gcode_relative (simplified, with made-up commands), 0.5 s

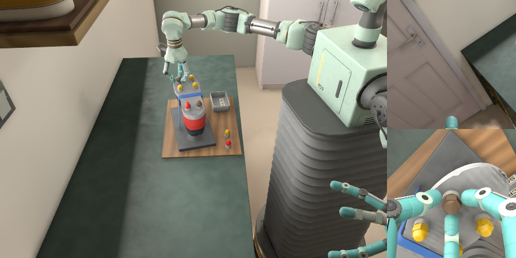R 553 -382 215, 0 0 -100, -99 -15 0, 26, tips 0 -21 146, 18 11 146, -18 11 146. L 359 477 370, 89 -45 -7, -45 -89 -2, 142, tips 0 82 147, 71 -41 147, -71 -41 147. Base. Camera 679 778 927, -11 -75 -65, -98 20 -6

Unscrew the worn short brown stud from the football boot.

T1 G91 G1 X-0.7 Y-0.5 Z-0.3 A0.0 B0.1 C1.2 S16.9
T1 M100 (thumb) 0.0 5.4 0.1
T1 M100 (index) -5.0 -3.8 0.1
T1 M100 (middle) 3.7 -2.7 0.0
